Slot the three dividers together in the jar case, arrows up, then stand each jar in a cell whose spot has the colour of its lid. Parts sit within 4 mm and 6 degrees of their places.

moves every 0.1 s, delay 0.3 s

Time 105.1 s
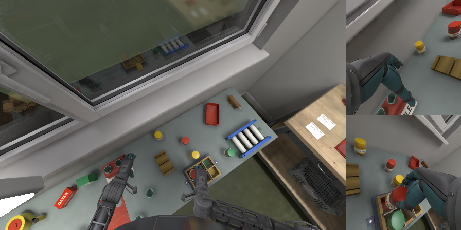C568 R533705236500600500526500597044t515515624i524573625m507574625r490542556e610627189 L438705247500600500499500400096t515512623i521394624m504394625r487393622e419615145 E500569

R501513500
R500517500
R500524500
R500528500
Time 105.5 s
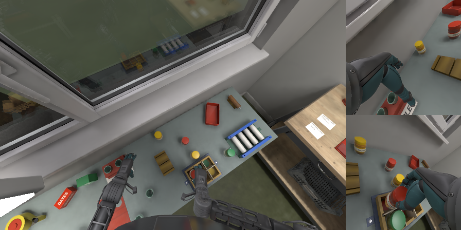C568 R533708236500600500526500597044t515515624i524573625m507574625r490542556e609628189 L438705247500600500499500400096t515512623i521394624m504394625r487393622e419615145 E500569

R500528500
R500525500e491507505
R500518500
R500511500
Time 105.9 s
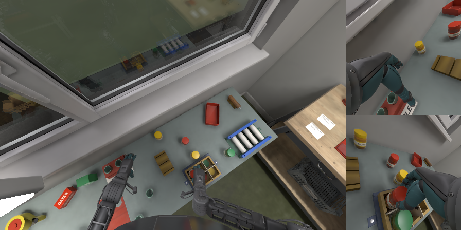C568 R533719236500600500526500597044t515515624i524573625m507574625r490542556e605631189 L438705247500600500499500400096t515512623i521394624m504394625r487393622e419615145 E500569

R500504500
hold
hold
Rt502519497i499491498m500491497
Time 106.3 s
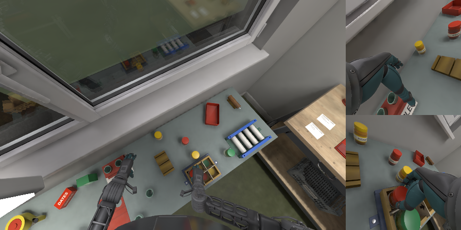C568 R533725236500600500526500597044t515515624i524573625m507574625r490542556e604632190 L438705247500600500499500400096t515512623i521394624m504394625r487393622e419615145 E500569

R500500500t500501500i500500501m500499500
Rt500498500i500502500m500502500
R500498500t500496500i500504500m500504500
R500491500t500492500i500511500m500510500r500499502
R500482502t500489500i500515500m500515500r500499505
R499476511t500494500i500511500m500511500r500499506
R497476524m500505500r500499506
R494484538t500502500r500499505
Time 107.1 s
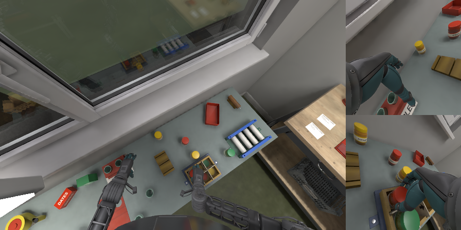C568 R533722236500600500526500597058t515508625i524581626m507581625r490542557e605631190 L438705247500600500499500400096t515512623i521394624m504394625r487393622e419615145 E500569

R493494546e492510522
R492499550e489512526
R492500551r500500501e487511526
R492500550e486510525
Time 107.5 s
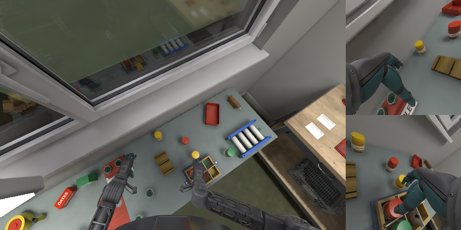C568 R531714247500600500526500597070t515504624i524589626m507589626r490540564e604633195 L438705247500600500499500400096t515512623i521394624m504394625r487393622e419615145 E500569

R492500550e485509526
R493500549501499500500
R493500545501499501500
R494500534
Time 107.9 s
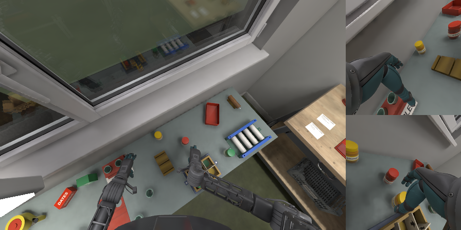C568 R528714269500600499526500597069t515505625i524589626m507589626r490540566e598638206 L438705247500600500499500400096t515512623i521394624m504394625r487393622e419615145 E500569

R496499524
R498500512
R500500504
R500500500
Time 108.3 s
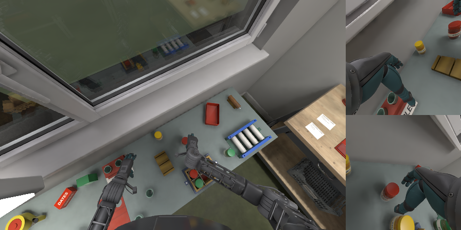C568 R525714285500600500525500597069t515505625i524589626m507589626r490540566e593640214 L438705247500600500500500400096t515512623i521394624m504394625r487393622e419615145 E500569

hold
R499501501t500504500i500496500m500495500
R497507503
R494513506t500504500i500496500m500495500
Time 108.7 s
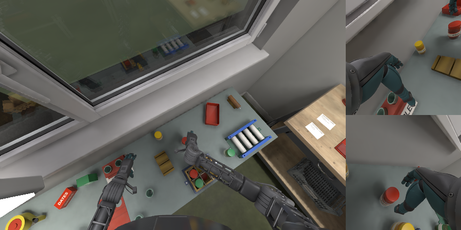C568 R525714288500600500525500597069t515505625i524589626m507589626r490540566e593640215 L438705247500600500499500400096t515512623i521394624m504394625r487393622e419615145 E500569

R493517507t500504500i500496500m500495500
R493519507t500504500i500496500m500495500e487504508
R496519504t500504500i500496500m500495500e489503507
R497517503t500504500i500495500m500495500e491503505
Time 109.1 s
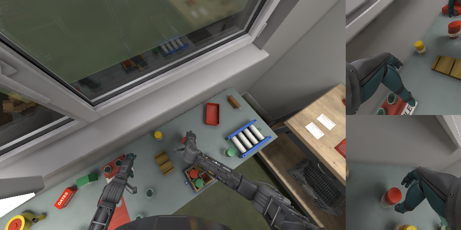C568 R523719290500600500525500597060t515509625i524584626m507583626r490540566e589641216 L438705247500600500499500400096t515512623i521394624m504394625r487393622e419615145 E500569

R499513501t500504500i500495500m500494500
R500508500t500499500i500495500m500494500
Ri500494500m500499500
Ri500494500
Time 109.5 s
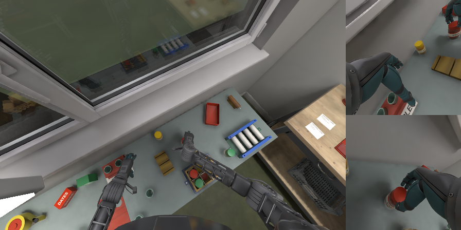C568 R522726291500600500525500597049t515513625i524578626m507577626r490540566e585642218 L438705247500600500500500400096t515512623i521394624m504394625r487393622e419615145 E500569

R500502498i500494500
Rt501514499i499495499m499493498r500500499
Rt502528495i498490497m499487496r500500497
Rt504538491i498485496m499483495
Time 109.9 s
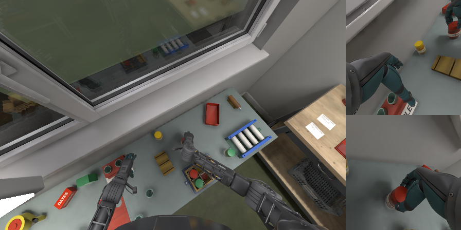C568 R522726291500600500525500597049t515511624i524573626m507576626r490540566e585642218 L438705247500600500499500400096t515512623i521394624m504394625r487393622e419615145 E500569

Rt504535491i498484496m500484495r500500497
Rt503536490i498482495m500482494r500500497
R500499500
R500489500r500501497
